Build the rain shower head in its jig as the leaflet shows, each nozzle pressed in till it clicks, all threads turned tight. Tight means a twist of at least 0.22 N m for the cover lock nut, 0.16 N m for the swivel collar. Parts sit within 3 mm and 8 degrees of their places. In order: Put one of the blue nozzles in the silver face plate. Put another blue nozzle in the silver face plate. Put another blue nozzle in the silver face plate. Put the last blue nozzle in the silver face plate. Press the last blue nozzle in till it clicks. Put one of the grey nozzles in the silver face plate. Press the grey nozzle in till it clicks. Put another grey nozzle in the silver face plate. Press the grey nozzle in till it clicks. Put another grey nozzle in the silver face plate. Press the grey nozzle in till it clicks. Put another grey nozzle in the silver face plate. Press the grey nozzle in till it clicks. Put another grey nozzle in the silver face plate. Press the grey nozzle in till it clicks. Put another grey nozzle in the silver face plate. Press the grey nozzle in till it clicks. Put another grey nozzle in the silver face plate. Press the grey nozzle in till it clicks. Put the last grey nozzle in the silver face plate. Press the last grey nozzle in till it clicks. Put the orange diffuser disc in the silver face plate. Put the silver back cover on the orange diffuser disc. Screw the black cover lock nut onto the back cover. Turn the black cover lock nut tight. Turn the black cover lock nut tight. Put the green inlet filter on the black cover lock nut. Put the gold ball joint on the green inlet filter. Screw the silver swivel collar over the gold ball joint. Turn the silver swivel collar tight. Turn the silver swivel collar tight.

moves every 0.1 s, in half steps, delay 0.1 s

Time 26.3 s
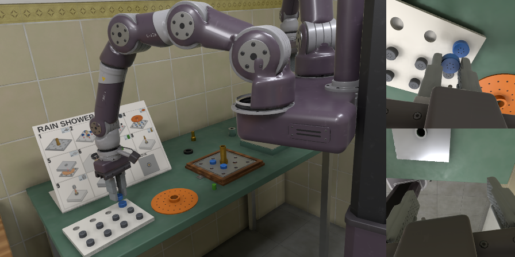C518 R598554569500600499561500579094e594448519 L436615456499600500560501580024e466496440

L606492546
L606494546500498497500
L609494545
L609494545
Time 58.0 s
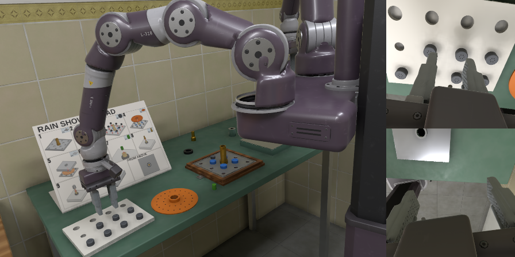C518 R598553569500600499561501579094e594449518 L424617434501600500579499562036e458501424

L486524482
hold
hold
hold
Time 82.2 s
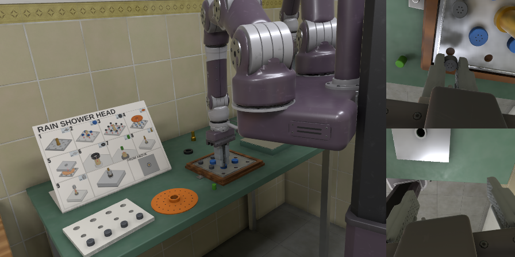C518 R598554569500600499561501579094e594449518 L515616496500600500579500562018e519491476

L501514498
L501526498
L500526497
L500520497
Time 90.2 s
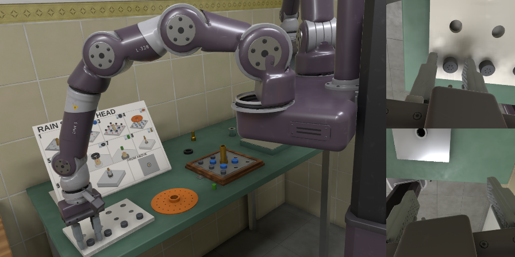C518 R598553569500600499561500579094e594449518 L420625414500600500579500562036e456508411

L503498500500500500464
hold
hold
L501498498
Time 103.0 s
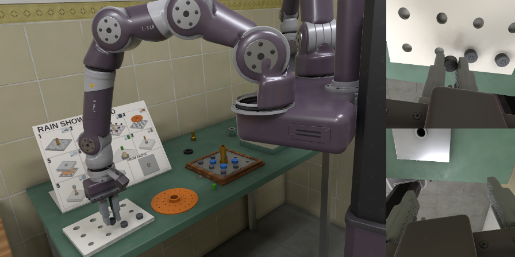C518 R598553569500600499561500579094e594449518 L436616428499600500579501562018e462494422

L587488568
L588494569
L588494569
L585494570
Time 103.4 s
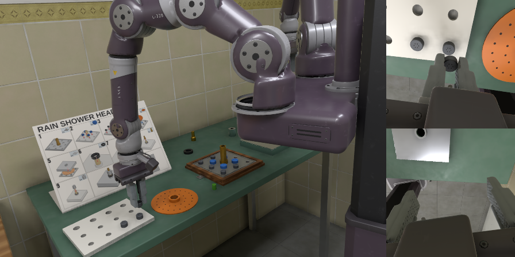C518 R598554569500600499561500579094e594449518 L453614443499600500579501562018e470489435

L587496571
L588496569
L587494568
L585494570
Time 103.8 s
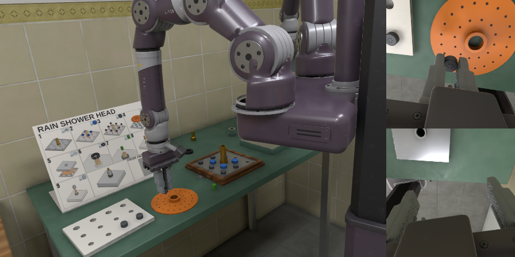C518 R598554569500600499561500579094e594449518 L474613459500600500579500562018e481487449

L584496571
L584496571
L584494571e580498554
Re500494503 L583494573e582500546
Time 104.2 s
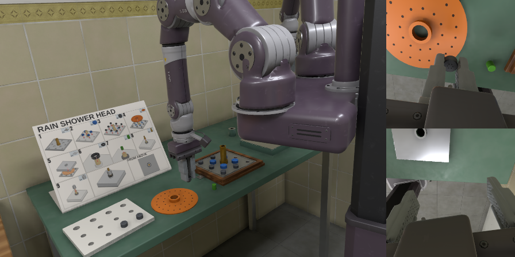C518 R598554569500600499561500579094e594450518 L489612472500600500579500562018e495486462

L583494573500500500500e583502541
L584494574
L587496571
L587494571
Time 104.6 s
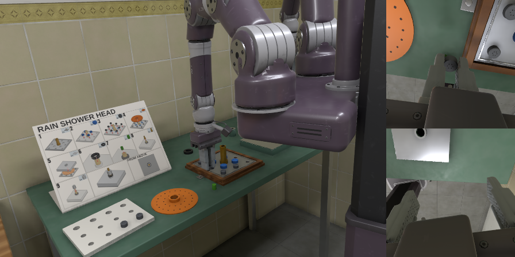C518 R598554569500600499561501579094e594449518 L506611487499600500579501562018e512487470

L587496571
L587496571
L587496571
L585498570
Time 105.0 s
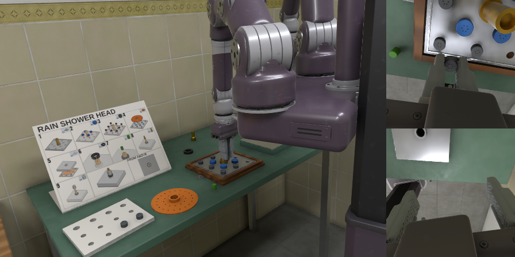C518 R598554569500600499561500579094e594449518 L524611502499600500579501562018e527489475

L579504567
L572510561
L554522545
L534530528
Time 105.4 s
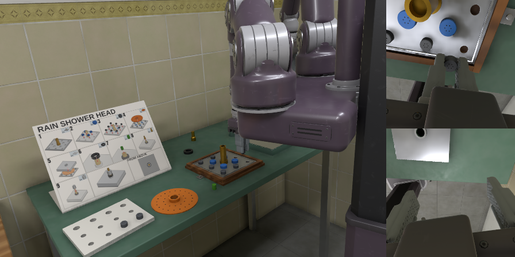C518 R598554569500600499561501579094e594449518 L539613514500600499579501562018e537495479

L516522512
hold
hold
hold
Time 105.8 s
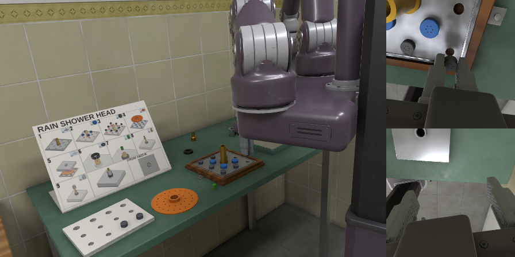C518 R598554569500600499561501579094e594449518 L541616516500600500579500562018e538499480

L501512498
L501526498
L500528497
L500522497
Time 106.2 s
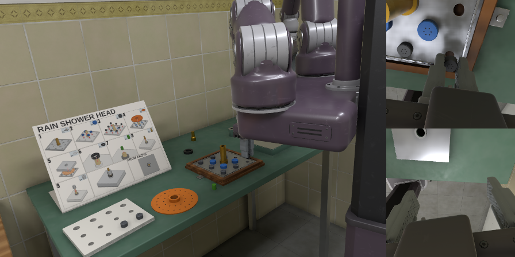C518 R598554569500600499561501579094e594449518 L541620516500600500579500562018e538503480

L500516497
L500514497
L500512497
L501512498
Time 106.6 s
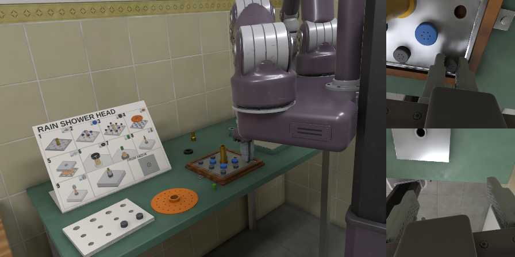C518 R598553569500600499561500579094e594449518 L541622516500600500579500562018e538505481

hold
hold
L500504500
L500498500500500500510
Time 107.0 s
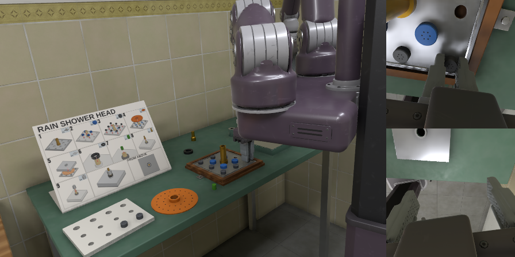C518 R598554569500600499561501579094e594449518 L541623516500600500579500562019e538505481

L500498500500500500509
hold
hold
L500494494
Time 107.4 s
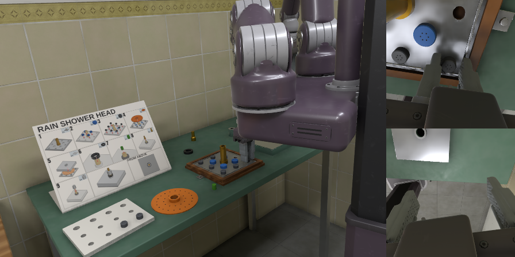C518 R598554569500600499561501579094e594449518 L541623516500600500579500562027e538505481

L500484497
L500474497
L501478498
L500492497
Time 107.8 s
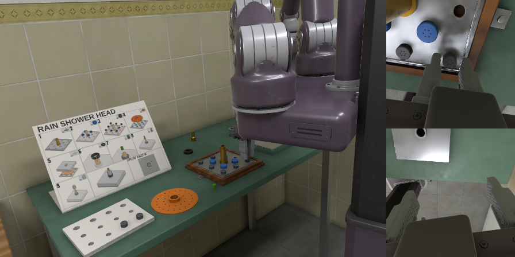C518 R598554569500600499561501579094e594449518 L541619516500600500579500562027e538502480

hold
L500498497500500500473
hold
hold
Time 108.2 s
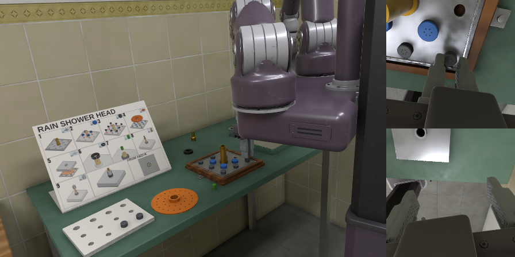C518 R598554569500600499561501579094e594449518 L541619516500600500579500562000e538502480

hold
L500500500
L498506499
L500514497
L500524497
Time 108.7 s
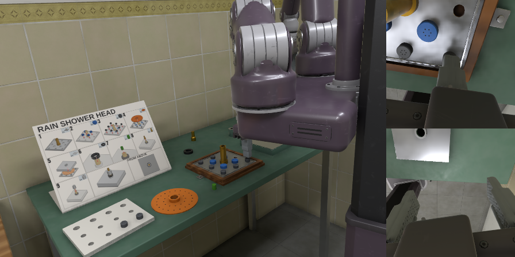C518 R598554569500600499561501579094e594449518 L541620516500600500579500562000e538503480

L500528497
L500524497
hold
L500514497
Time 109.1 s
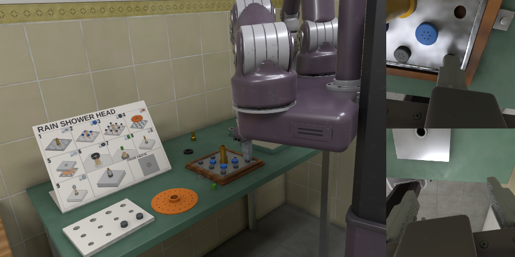C518 R599553569500600500561500579094e594449518 L541622516500600500579500562000e538505481

L500508497
L500506497
hold
hold
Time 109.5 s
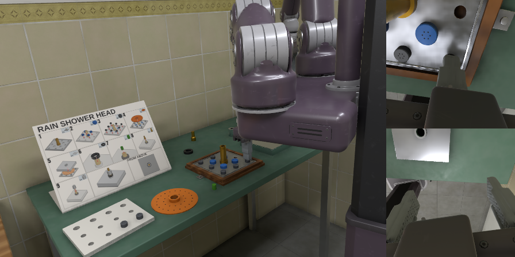C518 R598554569500600499561501579094e594449518 L541622516500600500579501562000e538505481

L501496498
L497484495501500498536
L477472480
L455466460
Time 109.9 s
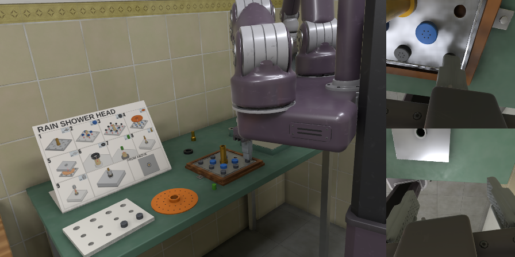C518 R598554570500600499561501579094e594449518 L540620516500600500579500562028e537501480

L435470443
L422478431
L416482426
L416484426
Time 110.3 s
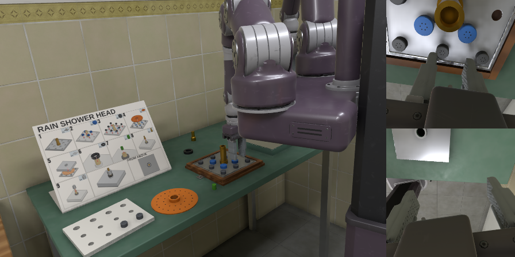C518 R598554569500600499561501579094e594449518 L524614502501600501579499562036e526492476

L416486426
L414486425
L414486425
L414486425
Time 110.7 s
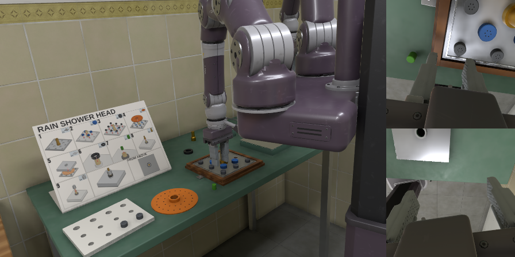C518 R598554569500600499561501579094e594449518 L506612487501600501579499562036e511487470

L416486426
L416486426
L416486426
L414486425
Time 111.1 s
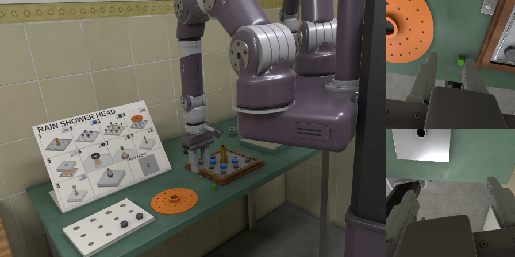C518 R598554569500600499561501579094e594449518 L491609475500600501579499562036e496483460

L414488425
L414490425
L413494426
L413496426
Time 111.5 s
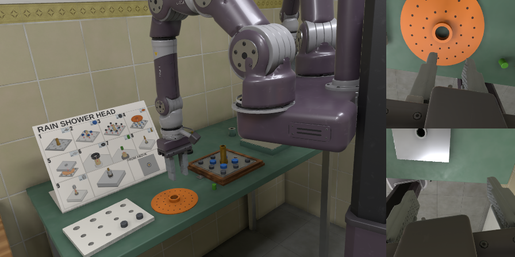C518 R598554569500600499561501579094e594449518 L471607458500600501579499562036e483482447

L414500425
L413506426
L415518428
L419528429
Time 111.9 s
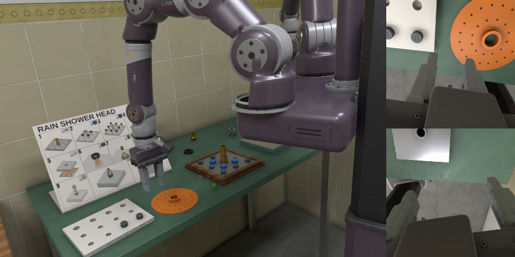C518 R598554569500600499561501579094e594449518 L455608445501600501579499562036e472485434

L424538436
L434546445
L455548460
L473544476
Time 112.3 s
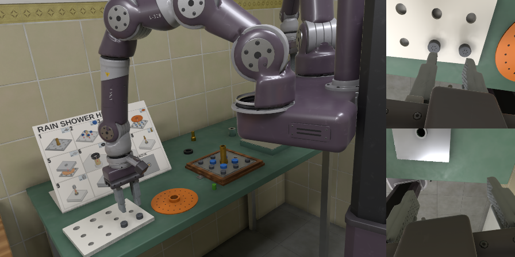C518 R598554569500600499561501579094e594449518 L441616433501600500579499562036e464495425

L488528489
hold
hold
hold
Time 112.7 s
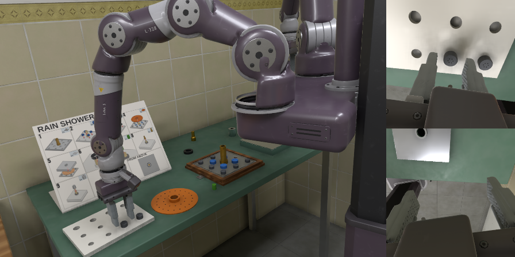C518 R598554569500600499561501579094e594449518 L438621431500600500579500562036e462499424

L501510498
L501520498
L501516498
hold
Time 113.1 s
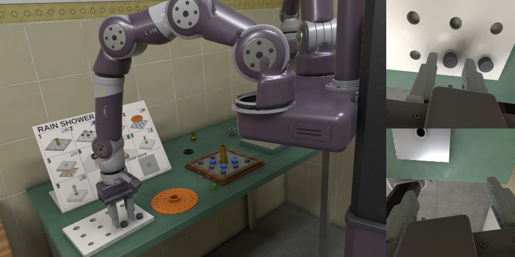C518 R598554569500600499561501579094e594449518 L439624431500600500579500562036e462501424

hold
L503498500500500500464
hold
hold
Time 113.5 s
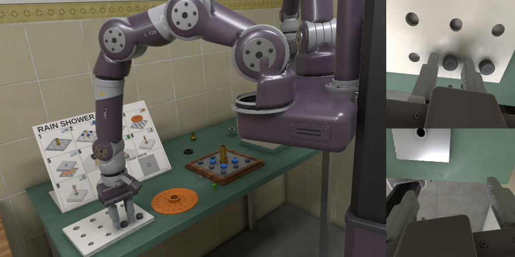C518 R598554569500600499561501579094e594449518 L439624431500600500579500562018e462501424

hold
L500496497
L500486497
L504474501
L522462514
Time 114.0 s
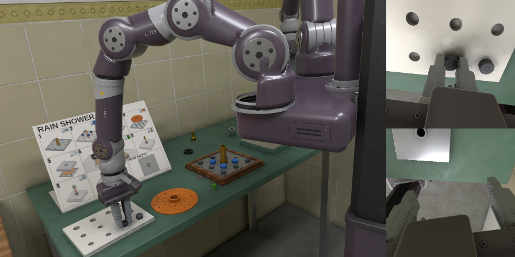C518 R598554569500600499561500579094e594449518 L438622431500600500579500562018e463499424

L546456530
L568460547
L577472555
L567498545
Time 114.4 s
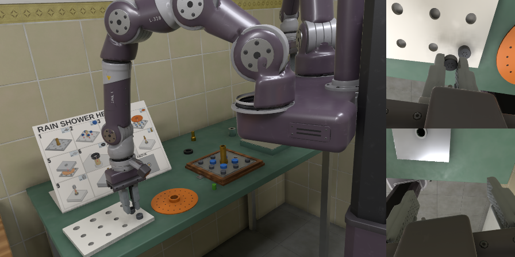C518 R598554569500600499561500579094e594449518 L451614440499600499579501562018e469490432

L544520528
L522520511
L507508501
L501500498
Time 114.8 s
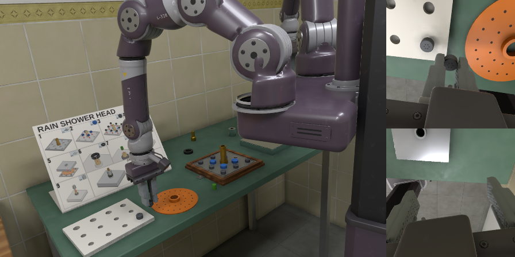C518 R598554569500600499561501579094e594449518 L456617444500600500579500562018e471492436

hold
B500499500
B502492500
B505480500
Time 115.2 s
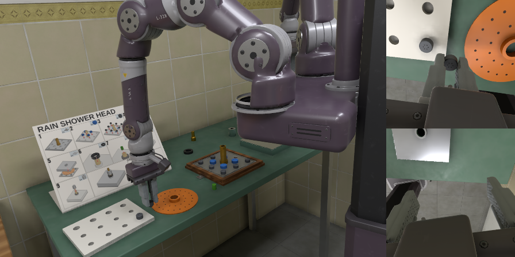C518 R598553569500600499561500579094e594449519 L456617444500600500579500562018e471492437

B508466500
R506504511500500500500 B510454500
B513445500
R505502504 B514439500
